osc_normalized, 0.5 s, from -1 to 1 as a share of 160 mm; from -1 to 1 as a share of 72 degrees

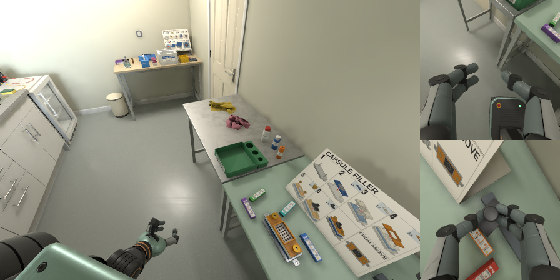R 388 -548 96, 48 -16 -86, 11 -97 24, 18, tips 0 -17 145, 12 18 146, -12 18 147. L 294 249 161, 68 0 -73, 0 -100 0, 38, tips 0 28 145, 12 -28 147, -12 -27 146. Base. Camera 129 25 823, 70 24 -67, 32 -95 0

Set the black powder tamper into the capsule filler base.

[-0.126, 0.571, 0.013, -0.047, 0.060, 0.265, 0.96, 0.000, 0.000, 0.000, 0.000, 0.000, 0.000, 0.000, 0.000, 0.000, 0.000, 0.000, 0.000, 0.000, 0.000, 0.000, 0.39, 0.000, 0.000, 0.000, 0.000, 0.000, 0.000, 0.000, 0.000, 0.000, 0.000, 0.000, 0.000]
